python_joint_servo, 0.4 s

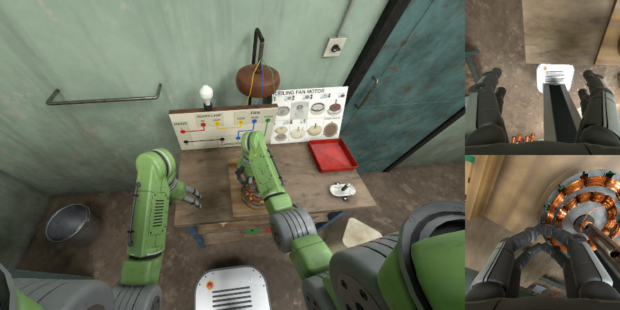R joints -9 -6 56 47 141 123 -71, 508 -112 83, -4 7 -100, -79 -61 -1, 0, tips 18 -4 147, 18 3 144, -18 5 147, -18 -7 147. L joints -7 -47 85 76 118 151 -145, 379 160 188, 0 0 -100, 0 -100 0, 126, tips 18 74 147, 18 -74 147, -18 -74 147, -18 74 147. Torso joints 788. Base. Camera 103 -8 827, 60 -6 -80, -11 -99 0
right.servo_j([-0.155, -0.098, 0.982, 0.821, 2.468, 2.155, -1.243])
right.gripper.move(0.000)
right.move_thumb(0.018, -0.004, 0.147)
right.move_index(0.018, 0.003, 0.144)
right.move_middle(-0.018, 0.005, 0.147)
right.move_ring(-0.018, -0.007, 0.147)
left.servo_j([-0.127, -0.824, 1.486, 1.323, 2.054, 2.628, -2.531])
left.gripper.move(0.126)
left.move_thumb(0.018, 0.074, 0.147)
left.move_index(0.018, -0.074, 0.147)
left.move_middle(-0.018, -0.074, 0.147)
left.move_ring(-0.018, 0.074, 0.147)
torso.move(0.788)
base.move(0.000, 0.000, 0.000)

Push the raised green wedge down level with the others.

right.servo_j([-0.151, -0.090, 0.950, 0.816, 2.492, 2.125, -1.231])
right.move_thumb(0.018, 0.002, 0.144)
right.move_index(0.018, -0.004, 0.142)
right.move_middle(-0.018, -0.005, 0.143)
right.move_ring(-0.018, 0.002, 0.143)
left.servo_j([-0.127, -0.818, 1.488, 1.314, 2.052, 2.630, -2.533])
